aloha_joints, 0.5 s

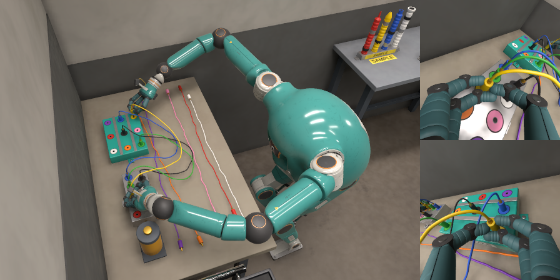R joints 118 104 -99 95 154 -18 57, 666 -395 76, 77 43 -47, 29 -89 -35, 0, tips 0 -8 130, 12 14 133, -12 -3 127. L joints 114 50 -72 62 -55 41 -111, 746 0 63, 36 -76 -54, -75 -58 33, 0, tips 0 8 129, 12 -15 133, -12 4 126. Torso joints 294. Base. Camera 708 741 1162, -22 -61 -76, -94 33 0
[1.992, 0.864, -1.260, 1.087, -0.965, 0.718, -1.931, 0.00, 0.000, 0.008, 0.129, 0.012, -0.015, 0.133, -0.012, 0.004, 0.126, 2.064, 1.821, -1.736, 1.657, 2.686, -0.317, 0.990, 0.00, 0.000, -0.008, 0.130, 0.012, 0.014, 0.133, -0.012, -0.003, 0.127, 0.294, 0.000, 0.000, 0.000]

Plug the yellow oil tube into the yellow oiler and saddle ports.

[1.987, 0.861, -1.263, 1.081, -0.965, 0.722, -1.935, 0.00, 0.000, -0.014, 0.110, 0.012, 0.012, 0.116, -0.012, 0.012, 0.119, 2.051, 1.811, -1.739, 1.656, 2.680, -0.311, 0.996, 0.00, 0.000, 0.003, 0.122, 0.012, -0.004, 0.125, -0.012, -0.005, 0.125, 0.294, 0.000, 0.000, 0.000]
